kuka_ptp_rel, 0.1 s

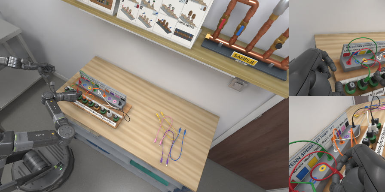R joints 58 28 -81 108 -6 -97 157, 550 -97 961, 78 31 -55, 40 -92 4, 1, tips 18 35 107, 18 57 108, 6 45 62, -10 43 56, -22 42 50. L joints 65 53 -66 122 45 -54 98, 485 89 1044, 13 -69 -72, -98 -18 -1, 14, tips 17 -27 106, 17 -67 107, 6 -44 74, -10 -40 66, -21 -39 60. Torso joints 331. Base. Camera 226 -860 2035, 49 28 -83, 63 -77 10

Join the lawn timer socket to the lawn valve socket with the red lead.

R: PTP_REL {A1 -0.47, A2 0.04, A3 0.32, A4 -0.02, A5 -0.39, A6 0.14, A7 -0.21}
R: GRIP(0.4)
L: GRIP(13.8)
